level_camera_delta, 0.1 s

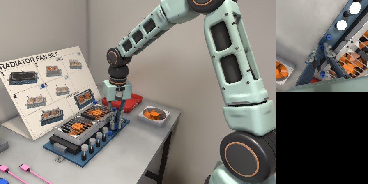R -49 463 682, 0 100 0, -91 0 -41, 14. Base. Camera 505, 4 42 91, 100 -9 0

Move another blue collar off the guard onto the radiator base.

R499503500500500500495
